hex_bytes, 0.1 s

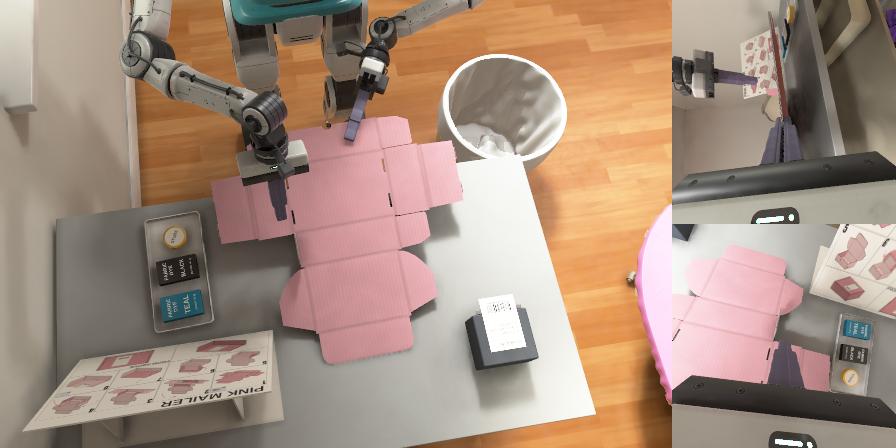R -92 1149 433, 5 93 -37, -96 -5 -27, 0. L 56 1205 643, -30 21 -93, -4 97 23, 3. Base. Camera 2083, 2 94 33, 100 -2 0

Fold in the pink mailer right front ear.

6CE8C97BF80A823856FFF800800800800800800FF9800800800
